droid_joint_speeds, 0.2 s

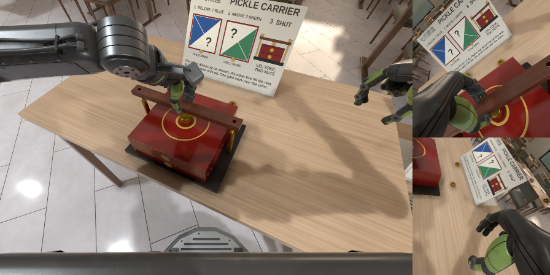R joints 103 95 -79 123 97 -74 7, 369 -368 217, 0 -1 -100, 93 38 0, 47, tips 15 16 124, 24 78 125, 6 78 125, -10 40 66, -21 39 59. L joints 103 40 -92 123 69 -71 64, 435 57 168, -1 -1 -100, -91 42 0, 24, tips 15 -26 124, 24 -65 125, 6 -65 125, -10 -43 56, -22 -42 51. Torso joints 366. Base. Head 0 55. Camera 93 -2 504, 57 0 -82, 0 -100 0

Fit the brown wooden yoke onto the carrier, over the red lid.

[0.00, 0.00, 0.00, 0.00, 0.00, 0.00, 0.00, 0.51, 0.000, 0.000, 0.000, 0.000, 0.000, 0.000, 0.000, 0.000, 0.000, 0.000, 0.000, 0.000, 0.000, 0.000, 0.000, -0.05, 0.01, 0.00, -0.02, 0.00, 0.04, -0.01, 0.90, 0.000, 0.000, 0.000, 0.000, 0.000, 0.000, 0.000, 0.000, 0.000, 0.000, 0.000, 0.000, 0.000, 0.000, 0.000, 0.000, 0.000, 0.000, 0.00, 0.00, 0.00]
